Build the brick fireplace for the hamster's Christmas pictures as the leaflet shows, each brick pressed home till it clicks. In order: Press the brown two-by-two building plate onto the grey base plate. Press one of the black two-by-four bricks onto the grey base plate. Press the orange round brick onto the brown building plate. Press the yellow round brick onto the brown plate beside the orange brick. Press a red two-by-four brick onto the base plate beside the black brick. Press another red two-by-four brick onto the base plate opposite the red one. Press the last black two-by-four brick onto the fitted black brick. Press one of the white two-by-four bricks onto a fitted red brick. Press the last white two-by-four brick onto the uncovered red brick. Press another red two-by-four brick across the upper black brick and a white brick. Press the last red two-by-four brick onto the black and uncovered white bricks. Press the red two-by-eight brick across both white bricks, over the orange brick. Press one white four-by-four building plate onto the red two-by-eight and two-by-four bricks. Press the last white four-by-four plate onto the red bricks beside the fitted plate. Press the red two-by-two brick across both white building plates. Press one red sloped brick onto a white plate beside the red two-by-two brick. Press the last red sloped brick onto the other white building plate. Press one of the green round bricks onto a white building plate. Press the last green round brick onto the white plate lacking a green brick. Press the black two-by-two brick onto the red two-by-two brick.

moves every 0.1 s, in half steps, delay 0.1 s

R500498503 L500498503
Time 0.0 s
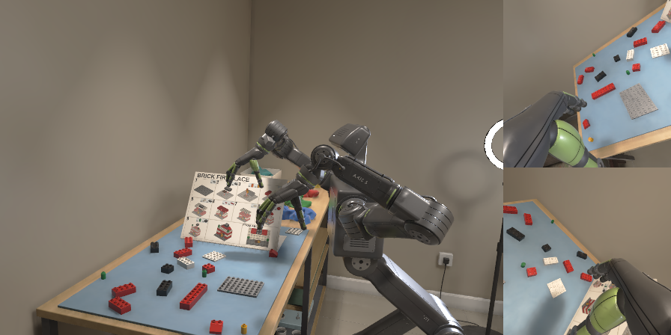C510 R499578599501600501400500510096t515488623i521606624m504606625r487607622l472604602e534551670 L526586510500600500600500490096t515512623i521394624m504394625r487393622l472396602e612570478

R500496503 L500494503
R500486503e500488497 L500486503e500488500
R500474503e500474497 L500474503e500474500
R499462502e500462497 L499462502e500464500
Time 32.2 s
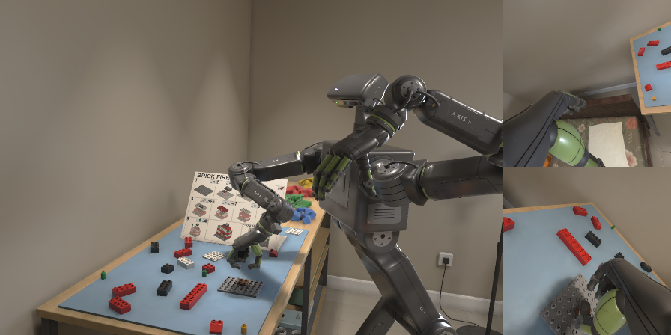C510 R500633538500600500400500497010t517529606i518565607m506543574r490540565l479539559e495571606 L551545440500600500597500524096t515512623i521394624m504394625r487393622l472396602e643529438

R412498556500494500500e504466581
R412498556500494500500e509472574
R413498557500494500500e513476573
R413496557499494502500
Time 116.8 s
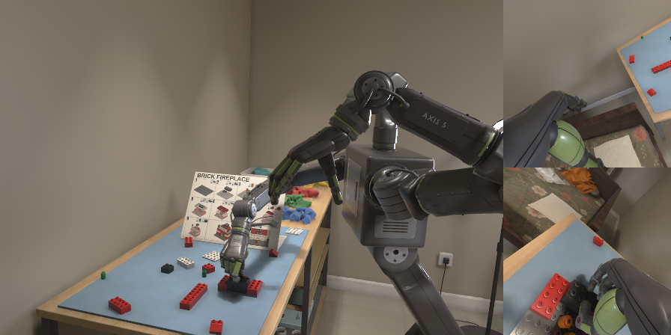C510 R497639534499600499476499403008t518531606i518563607m506545564r490543557l478542552e533579625 L530545427500600500600500498096t515512623i521394624m504394625r487393622l472396602e618530400

R507538510t501509497i502490497
R507538510
R507538510
hold
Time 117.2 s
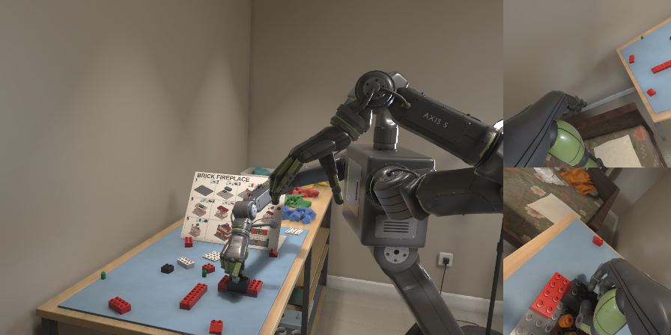C510 R497640534499600498475497403008t518532605i518564606m506545563r490543556l478541551e534580626 L531545427500600500600500498096t515512623i521394624m504394625r487393622l472396602e618530400

hold
R507526508t501507499i501492499
R504514505t500502500i500497500
R503504502t500499500i500501500 L498498503
R502496501t500497500i500502500
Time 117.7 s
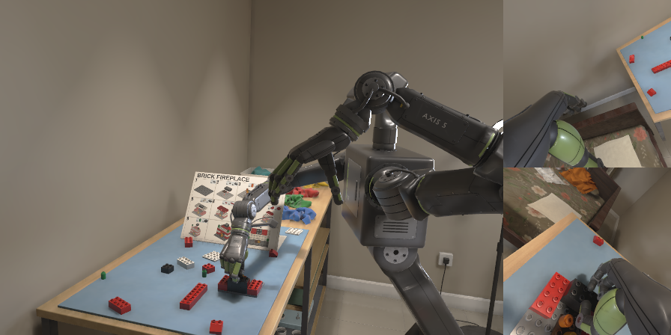C510 R497640534500600499476499403008t518531605i518564606m506545563r490543556l478541551e534580626 L530545427500600500600500498096t515512623i521394624m504394625r487393622l472396602e618530400

R501492498
R500486500t500499500i500501500
R498478503500502500500t499490502i499511501m500499504r500499504l500499503e496484505
R495472506500508500500t498488504i498514504m500500506
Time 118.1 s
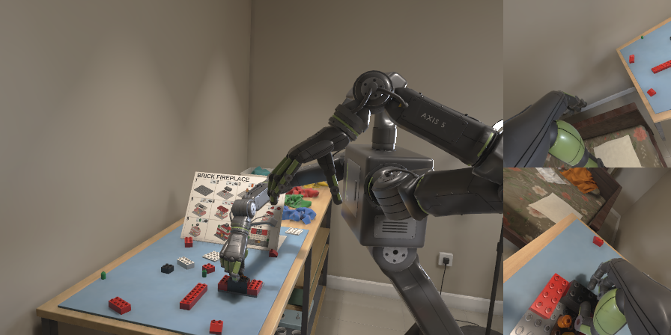C510 R497639534500600500476500403011t518529605i518566606m506545563r490543556l478541551e533579625 L530545427500600500600500498096t515512623i521394624m504394625r487393622l472396602e618530400

R493476510500518500500t498490503i498512504m500500506l501498504
R490484513499528502500t499492502m500500506r500497504l501499504
R488492516499534502500m500499505r500498504l501499504
R488496516500536500500l500500504
